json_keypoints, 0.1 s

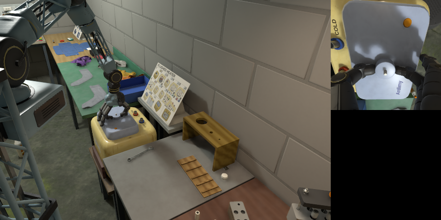R 683 -75 71, -2 3 -100, -66 75 4, 42, tips 0 -36 157, 30 97 175, 0 30 159, -30 97 175. Camera -455 -644 878, 83 19 -52, 23 -97 0
{"arm": {"points": [685.8, -78.2, 191.3, 703.9, -97.9, 70.3, 662.9, -51.5, 72.5], "thumb": [0.0, -35.6, 157.0], "index": [30.3, 97.1, 174.9], "middle": [0.0, 29.6, 159.2], "ring": [-30.3, 97.2, 174.8]}}

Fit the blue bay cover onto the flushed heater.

{"arm": {"points": [685.2, -77.4, 194.3, 698.0, -91.6, 73.4, 666.2, -55.6, 75.3], "thumb": [0.0, -36.6, 157.0], "index": [30.3, 96.1, 174.9], "middle": [0.0, 28.6, 159.2], "ring": [-30.3, 96.2, 174.8]}}
